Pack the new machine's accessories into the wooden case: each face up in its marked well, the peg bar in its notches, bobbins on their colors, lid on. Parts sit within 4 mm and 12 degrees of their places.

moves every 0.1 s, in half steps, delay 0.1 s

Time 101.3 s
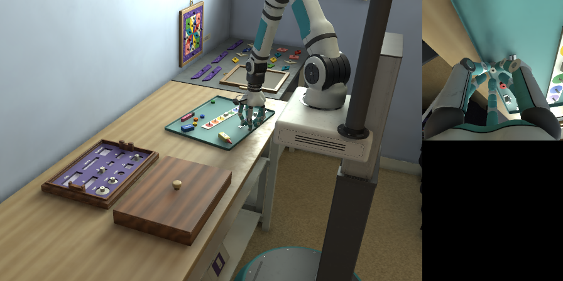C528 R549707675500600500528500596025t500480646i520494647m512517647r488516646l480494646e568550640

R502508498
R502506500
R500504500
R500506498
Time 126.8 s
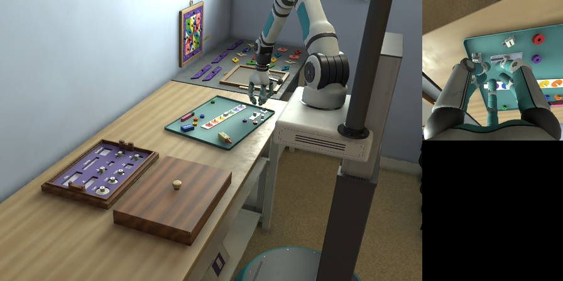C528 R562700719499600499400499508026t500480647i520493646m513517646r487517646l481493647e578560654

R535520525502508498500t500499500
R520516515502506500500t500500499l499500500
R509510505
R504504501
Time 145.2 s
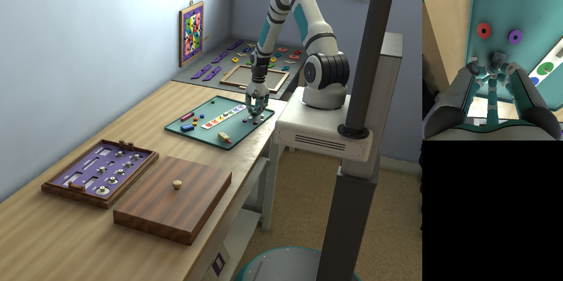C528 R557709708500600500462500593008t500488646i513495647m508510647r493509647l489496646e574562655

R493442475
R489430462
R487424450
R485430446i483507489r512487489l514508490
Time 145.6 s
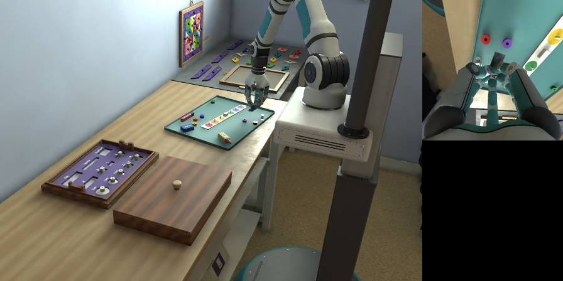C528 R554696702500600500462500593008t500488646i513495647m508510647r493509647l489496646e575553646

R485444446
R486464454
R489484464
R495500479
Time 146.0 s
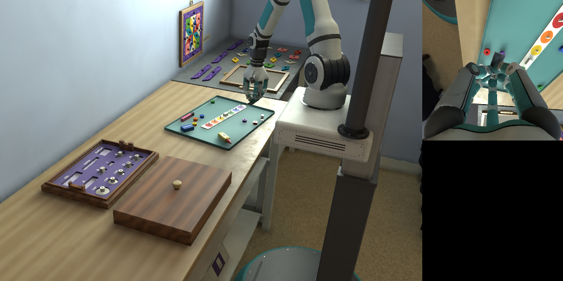C528 R551686691500600500462500593008t500488646i513495647m508510647r493509647l489496646e576543634

R497506492
R501504496
hold
hold
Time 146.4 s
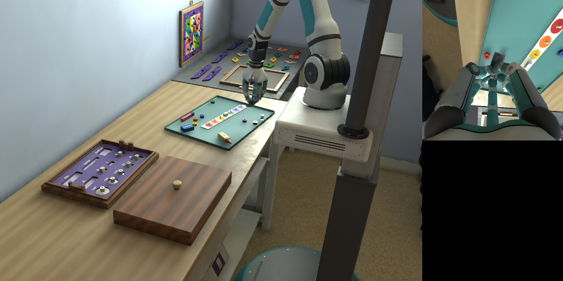C528 R550686689500600500462500593008t500488646i513495647m508510647r493509647l489496646e575543633

Rt501509495m488484488l514508490 B500503500
B500512500
B500524500
B501536500
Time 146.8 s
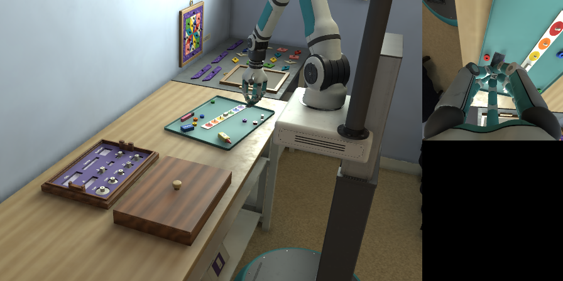C528 R550687687500600499462501593008t500488646i513495647m508510647r493509647l489496646e575543631

B501546500
B501554500
B501560501
B501563501
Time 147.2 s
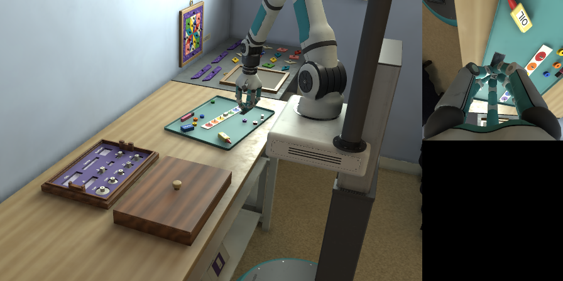C528 R541686667500600500462500593008t500488646i513495647m508510647r493509647l489496646e567543613

B501563500
B501560500
B501555500
R502500500 B501548500
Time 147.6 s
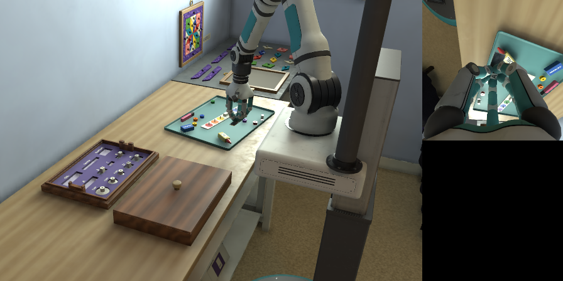C528 R530686641500600500462500593008t500488646i513495647m508510647r493509647l489496646e557543588

B501539500
B501528501
Rt501509495i482508488m488483487l513508490 B501516500
Rt501508495
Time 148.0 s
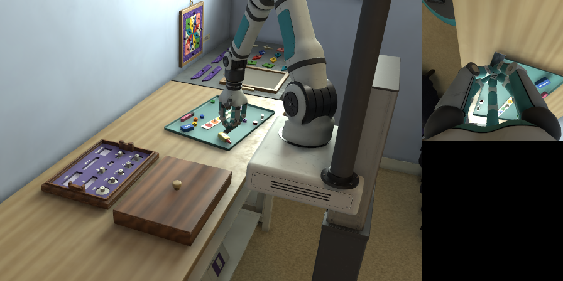C528 R524686627500600500462500592008t500488646i513495647m508510647r493509647l489496646e550543572

Rt501508496i483507489
Rt501508496
Rt501508496l513508491
Rt501509495
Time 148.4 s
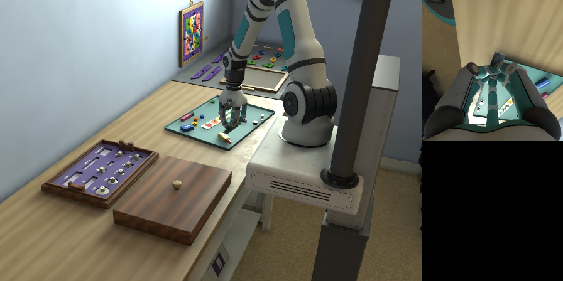C528 R524687627500600500462500593008t500488646i513495647m508510647r493509647l489496646e549543571

Rt501509495
Rt501509495
Rt501508495
Rt501508495i482508488
Rt501508495
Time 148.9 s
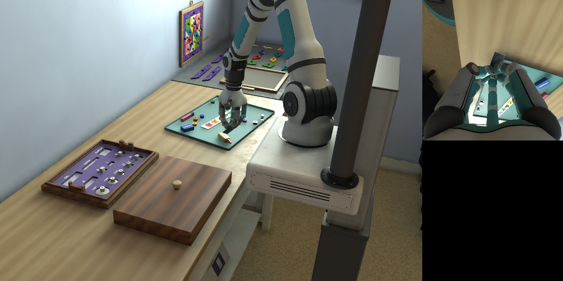C528 R524687627500600500462500593008t500488646i513495647m508510647r493509647l489496646e549543571

R497496495500496500500t501508495
R487494490500488500500t501508496
R472494482500476500500t501508496
R453496471500462500500t501508496
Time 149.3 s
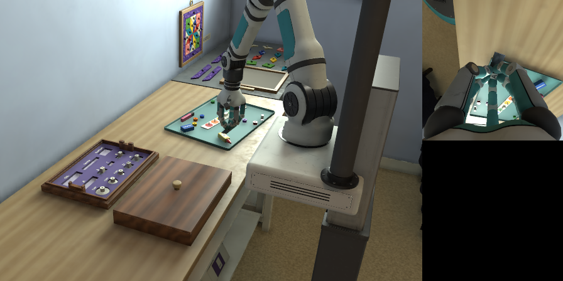C528 R522686626500600500456500590008t500488646i513496646m508510647r493509647l489496646e549543570

R433498461500448500500t501508495
R416502450500432500500t501508495
R403504444500420502500t501508496
R395508439500414502500t501508496m487483486
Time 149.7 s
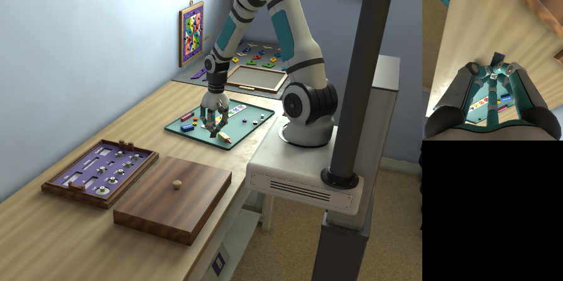C528 R506686616501600500422501562008t500488646i513496646m508510647r493509647l489496646e542543566

R392510437500412500500t501508496
R392510437500412500500t501508496l512508492
R392510437498412502500t501508496
R392512437498410502500t501508496
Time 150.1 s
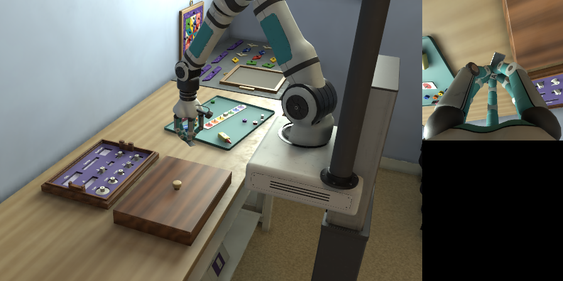C528 R482689603501600500400501500008t500488646i513496646m507510647r493509647l489496646e530545562

R392514437500410502500t501508495
R392514437500412502500t501508495
R391514439500412502500t502508496
R391516439498412502500t502508496
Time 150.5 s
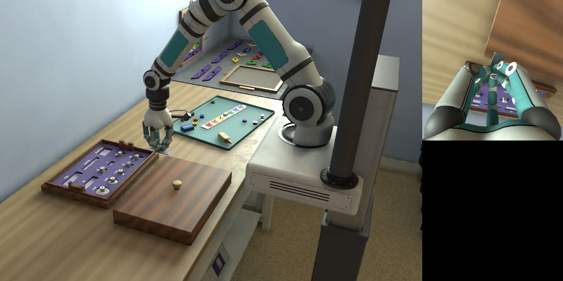C528 R457692589501600501423501436008t500488646i513496646m507510647r493509647l489496646e517552556

R391516439498412502500t502508496
R393516439500412502500t502508496
R393518437500412502500t502508496
R395520439498412502500t502508496
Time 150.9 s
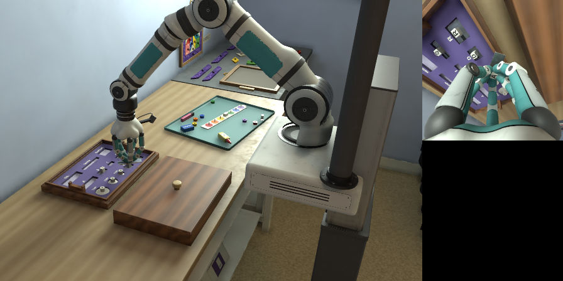C528 R433696575501600501480501402008t500488646i513496646m507510647r493509647l489496646e504562551

R401522444498418502500t502508495
R414520452500428502500t502508495
R433518461500442502500t502508496r513487489
R451516471500458502500t502508496
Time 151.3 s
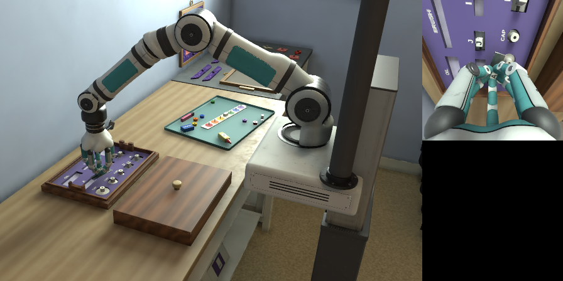C528 R412701563501600501538500407008t500488646i513496646m507510647r493509647l489496646e492576545

R468514484499472504500t502508496
R483512492498484502500t502508496l512509492
R494506497t502508496
R500502500500498502500t502508496
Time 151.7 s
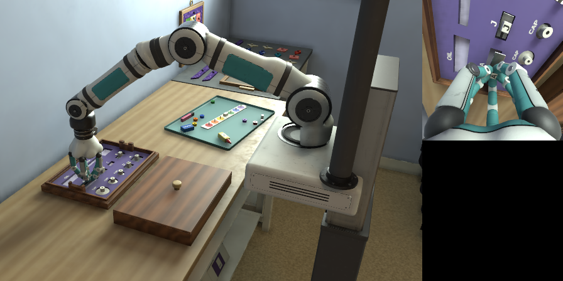C528 R405705559501600500555499416008t500488646i513496646m507510647r493509647l488496646e488584542

Rt502508496
Rt502508496
Rt502508496
Rt502508495
Rt502508495m488482486
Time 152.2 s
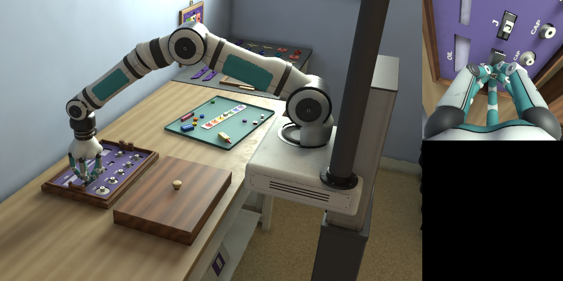C528 R405705559500600500555500417008t500488646i513496646m507510647r493509647l488496647e488585542

R503498505t502507496
Rt502507496
Rt502507496
Rt502507496
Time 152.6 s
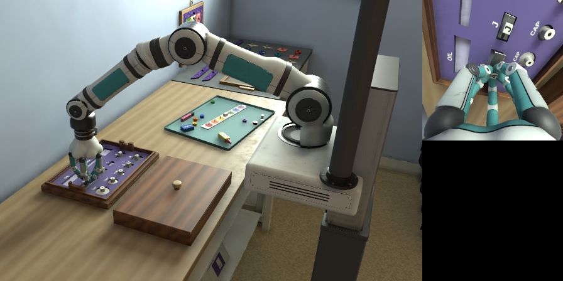C528 R405705560500600500555500417008t500488646i513496646m508510647r493509647l488496647e488585543

Rt502508496
Rt502508496
Rt502507496
Rt502507496
Rt502507496
Rt502507496
Rt502507496
Rt502507496
Rt502507496
R498498502501500496500t502507496
R494502503501498492500t502507496
R494504501t502507496
R500504500t502507496
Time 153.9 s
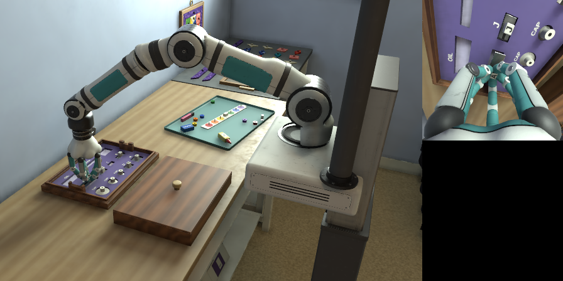C528 R404705560503600500555499417008t500488646i513495646m508510647r493509647l488496646e487588543

R502502500t502507496
R504506503t502507496l512508492
R502508502t502507496
R502506500t502507496
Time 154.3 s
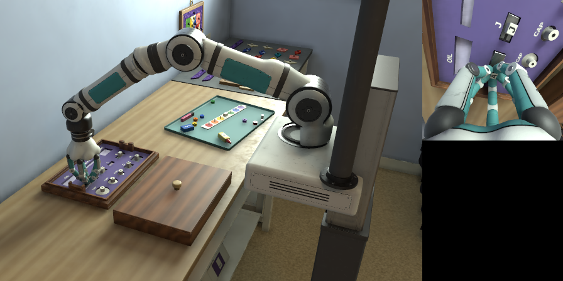C528 R404707560504600501556499417008t500488646i513495646m508510647r493509647l488496646e486589543

R502502500t502507497
Rt502507497
Rt502507496r513488489
Rt502507496
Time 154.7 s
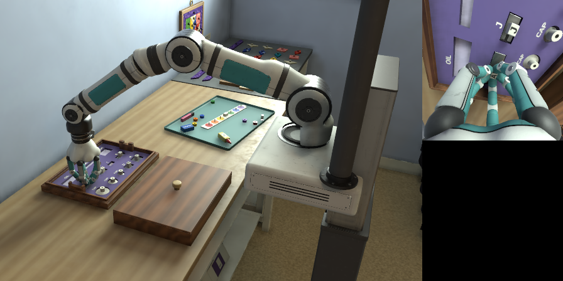C528 R404708560504600501556499417008t500488646i513495646m508510647r493509647l488496647e486590543

Rt501506497i485507491m490486490r510490492l510507494
Rt501502499i494503497m496494496r504496497l504503498
Rt500499500i501500500m501500500r499500500l499500500
hold
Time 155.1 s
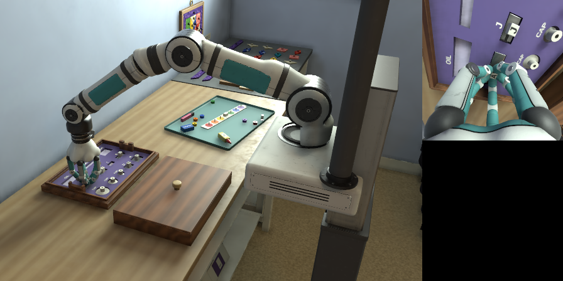C528 R404708560504600501556499417009t500488646i514495647m508511647r493510647l488496647e486590543

Rt500499500m500500499r500500499
Rt500499500i500500499m500500499r500501499l499500499
Rt500497499i502499499m501502499r499502499l497499499
Rt500494500i505498500m503504500r496506500l494498500
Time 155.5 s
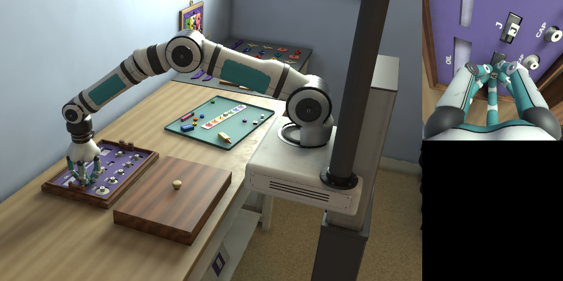C528 R404708560504600501556499417012t500486646i515495647m509512647r492511647l487496647e486590543

Rt500496500i505499500m503504499r497505500l495499500
Ri502500500m501502500r498503500l497499501
Ri499501500
hold
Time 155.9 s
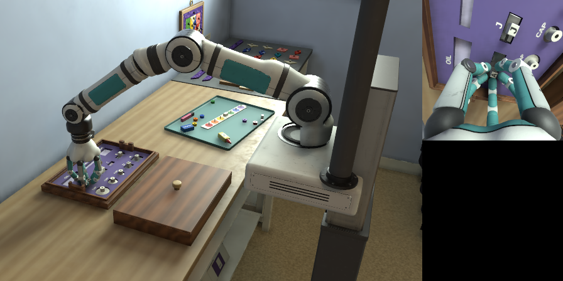C528 R404708560504600501556499417022t500481646i519494646m511515647r489515646l481494647e486590543

hold
R504488501
R506478503498502500500
R516466512500508500500
R531460526500518500500t500501500i499500500m499499500r501499500l501501499
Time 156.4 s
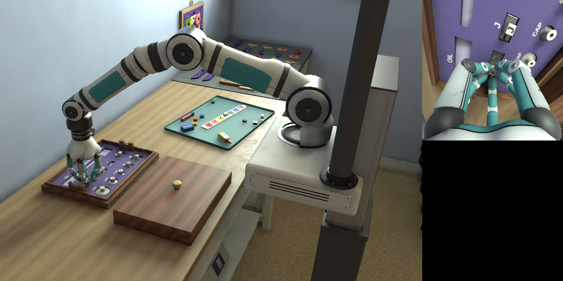C528 R404705560504600500555498416022t500481646i518494646m511515647r489515646l481494647e487588543

R550462545500532500500i499500499m499498499r501499499l502501499
R570470562500544500500i499500500m500499500r501499500l501500500
R585476576500552500500
R594480583500558500500
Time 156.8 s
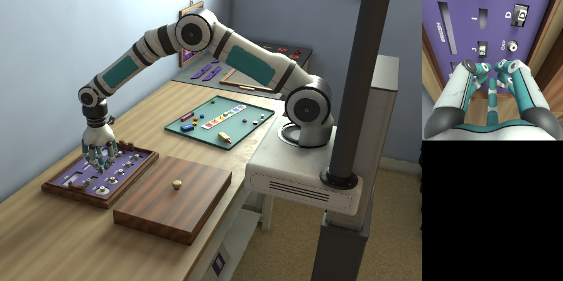C528 R416698571503600499530499405020t500482646i517494646m511514646r489514646l483494647e493577547

R597484586500560500500
R598488584500560500500
R598490584500560500500
R597492586500560500500t500498500i502499500m501502500r499502500l498500500
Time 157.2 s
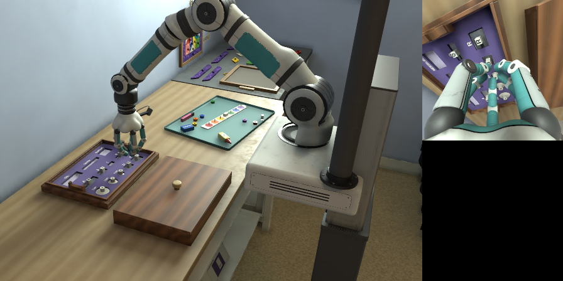C528 R437695590502600498485498401020t500482646i517494646m511514647r490514646l482494647e503565556

R597496586502560498500t500496500i504499500m502503500r497504500l497499500
R597498586502562498500m502503500l497499500
R597496586500562500500
R598498584500560500500
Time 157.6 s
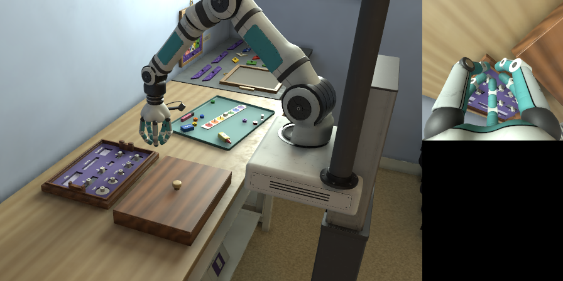C528 R458694609501600498441499419027t500479646i520494646m513517647r487518646l480493647e514560566

R596498584502560498500
R596500584502560498500
R598502584502560498500
R598502584500560500500t500501500i499500500m499499500r501499500l502501500
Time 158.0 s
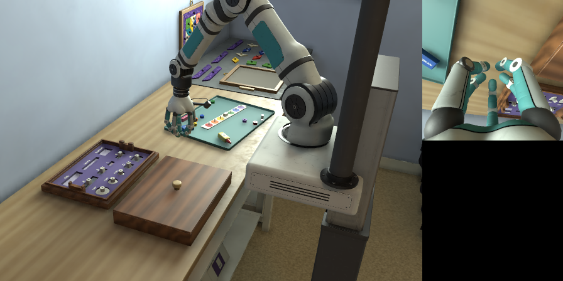C528 R480695628500600498411499454028t500478646i521493646m513517647r487518646l479493647e524558575

R596502584500560500500t500502501i498500500r501498500
R596502584502560498500t500501500m499499499r501499499l502501499
R596504584502560498500m499499500r501499500l502501500
R596504584502560498500t500501500m499499500l501500500
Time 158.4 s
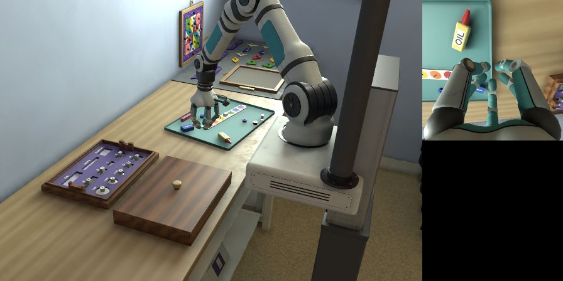C528 R501695647499600499400499499025t500480647i519493647m512516646r488517646l481494646e535559584

R598506582500560498500m499499500l501500500
R598506584502560498500i499501500l501500500
R596506584502560498500t500501499m499499499r501499499l502501499
R596506582502560498500i498501499
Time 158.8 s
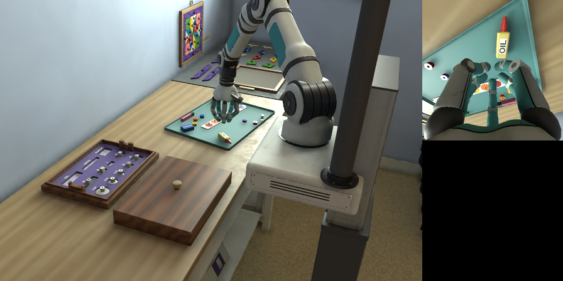C528 R522697666499600499410500544023t500480647i519494647m511516646r488517647l482494647e545565593

R596508582500560498500t500501500i499500500m500501500r500499500l501500500
R596508584500560500500i499500500m500499500r500499500l501500500
R594510581502560500500
R592512579502558498500
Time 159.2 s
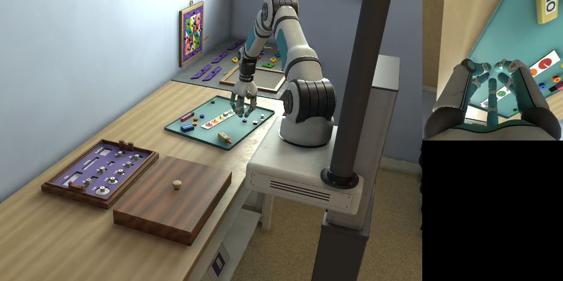C528 R543699684499600499439500579022t500482646i518494646m511515646r488515646l484495646e555575603

R581512570502552498500
R569512558502544498500m500500501l499500500
R553510543502534498500
R538510531502524500500
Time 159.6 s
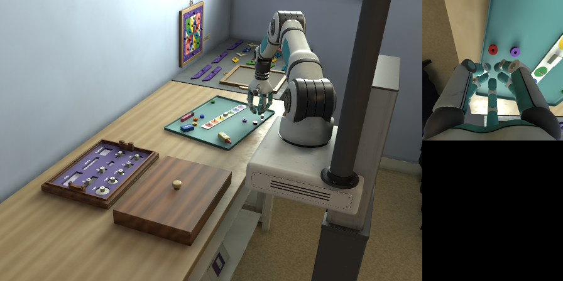C528 R560703699500600500473500596021t500482646i517494646m511514646r489515646l484495646e564589610

R522508517502514500500
R511506508500506498500
R504502503500502498500
hold
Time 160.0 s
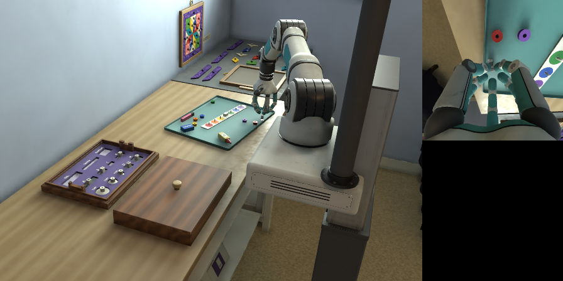C528 R564705703500600500482501598021t500482646i517494646m511514647r489515646l483495646e567596612

R500498498
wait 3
R499496496
R499496494
hold
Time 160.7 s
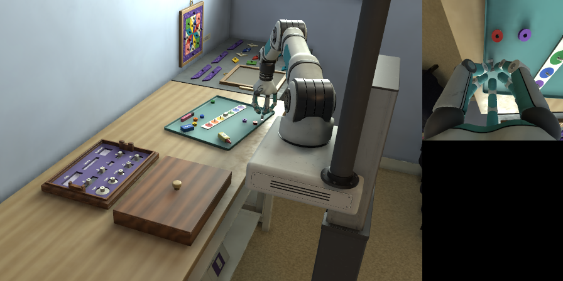C528 R564705703500600500482500598021t500482646i517494646m511514647r489515646l483495646e566596612

hold
R500498498
hold
R498500498500502500500
R498504498500504500500
R498506498
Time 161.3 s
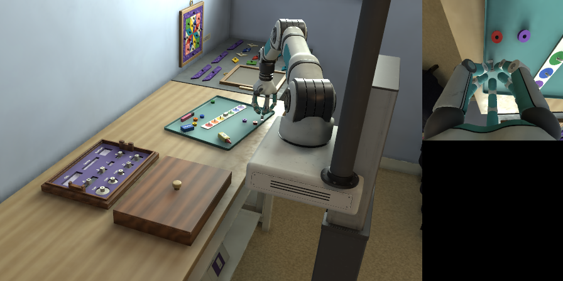C528 R564705703500600500483500598021t500482646i517494646m511514647r489515646l483495646e566596612

R500508498
R500510498
R502510498
R500508498
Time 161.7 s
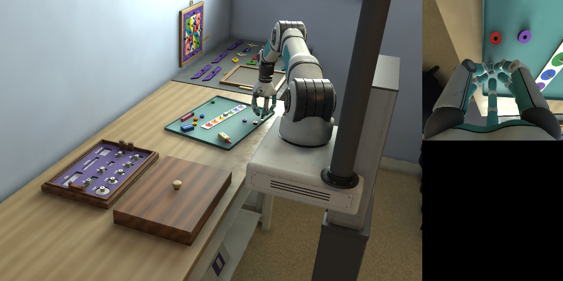C528 R564707703501600500484500599021t500482646i517494646m511514647r489515646l483495646e566597612

R500504498
R500502498
R500504498
hold
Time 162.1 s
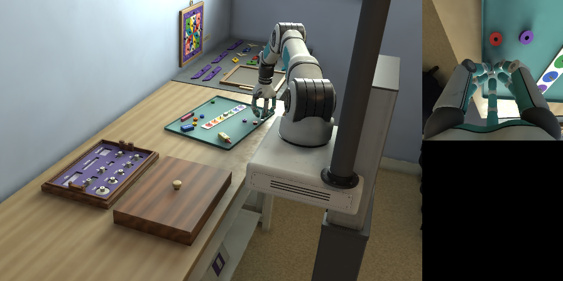C528 R564709703501600500484500599021t500482646i517494646m511514647r489515646l483495646e566599613

R500500498
Rt500501500i499500500m499499499r500500501l501500500
Rt500505500i496501500m496496499r502497500l504501500
Rm497496500r503497500
